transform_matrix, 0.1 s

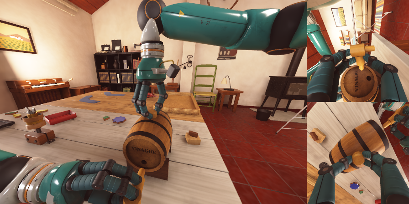R 462 -115 179, -1 1 -100, -41 91 2, 21, tips 0 -20 145, 12 18 146, -12 19 145. L 324 -32 96, -39 -92 -3, 14 -3 -99, 17, tips 0 21 145, 12 -17 146, -12 -10 147. Base. Camera 192 -29 297, 91 -30 -30, -32 -95 0
right matrix: -0.910 -0.414 -0.007 0.462 -0.414 0.910 0.014 -0.115 0.000 0.015 -1.000 0.179; gripper: 0.021; thumb: 0.000 -0.020 0.145; index: 0.012 0.018 0.146; middle: -0.012 0.019 0.145
left matrix: -0.912 0.141 -0.386 0.324 0.385 -0.032 -0.922 -0.032 -0.142 -0.989 -0.025 0.096; gripper: 0.017; thumb: 0.000 0.021 0.145; index: 0.012 -0.017 0.146; middle: -0.012 -0.010 0.147
base: 0.000 0.000 0.000

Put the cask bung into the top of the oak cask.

right matrix: -0.910 -0.414 -0.008 0.462 -0.414 0.910 0.015 -0.115 0.001 0.017 -1.000 0.179; gripper: 0.006; thumb: 0.000 0.010 0.130; index: 0.012 -0.005 0.136; middle: -0.012 -0.007 0.132
left matrix: -0.896 0.152 -0.418 0.336 0.405 -0.105 -0.908 -0.031 -0.182 -0.983 0.032 0.082; gripper: 0.002; thumb: 0.000 -0.001 0.136; index: 0.012 0.000 0.139; middle: -0.012 0.010 0.137
